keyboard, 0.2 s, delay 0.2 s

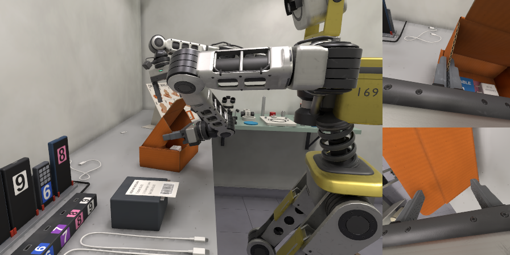R -80 110 987, 26 96 -9, -89 27 37, 90. L -79 232 833, -92 27 28, 28 -3 96, 3. Base. Camera 354, 1 23 97, 100 -2 0

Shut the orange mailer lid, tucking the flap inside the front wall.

R> d10 f10 s4 k1 l1 L> z2
